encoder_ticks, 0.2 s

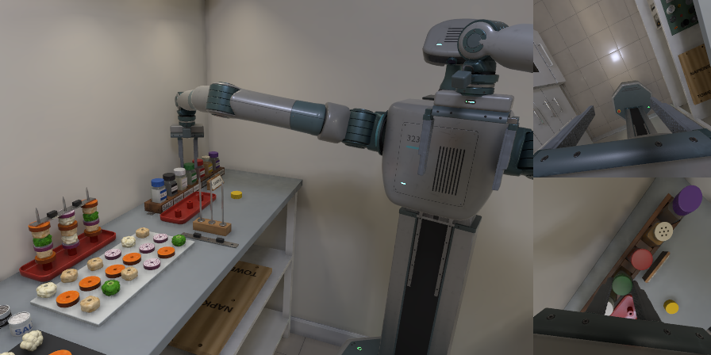R joints 108 52 90 66 -106 -81 19, 181 -911 112, 0 0 -100, -70 71 0, 43. L joints 116 29 -71 129 -52 99 -73, 349 94 329, 0 0 -100, 0 -100 0, 128. Torso joints 704. Base. Camera 1161 207 563, -76 -56 -32, -60 80 2
3279,2636,3077,2800,840,1125,2265,43,3365,2377,1245,3514,1455,3169,1216,128,704,0,0,2048

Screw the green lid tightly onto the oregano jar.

3252,2635,3070,2801,866,1106,2638,37,3366,2376,1246,3511,1457,3171,1215,128,703,0,0,2048
